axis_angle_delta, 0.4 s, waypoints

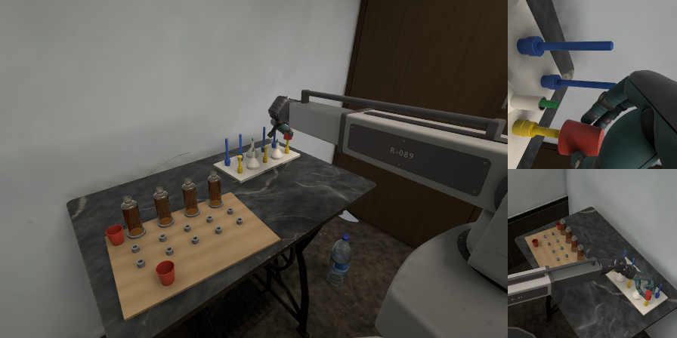R 852 -110 116, 8 -70 -71, 100 7 4, 29, tips 15 23 122, 24 67 123, 6 67 122, -8 30 71, -17 31 64. Base. Camera -5 488 499, 78 -40 -48, -45 -89 1

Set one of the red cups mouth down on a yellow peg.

position: 0.2 0.0 -2.7; rotation: 0.00 -0.95 -0.30 0.1; gripper: 1.4; thumb: 0.1 0.6 -0.1; index: 0.0 -0.4 -0.1; middle: 0.0 -0.1 0.0; ring: 0.0 0.0 -0.1; little: 0.0 0.0 0.1
base: 0.0 0.0 0.0
